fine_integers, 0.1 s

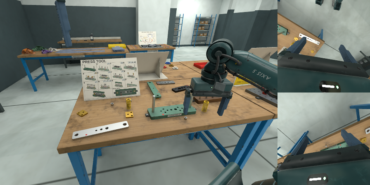R 303 -446 1075, 1 -2 -100, 60 80 -1, 110. L 416 -17 1322, 0 0 -100, 0 100 0, 110. Base. Head -32 28. Camera 106 -49 1351, 75 -47 -47, -54 -84 0
30284,-44649,107460,9817,29685,-217,11000,41598,-1721,132248,19,-31413,19,11000,0,0,0,-5665,4879

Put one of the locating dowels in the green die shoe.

30270,-44666,107445,9818,29684,-208,11000,41585,-1701,132225,21,-31412,17,11000,824,-1380,-60,-5665,4879
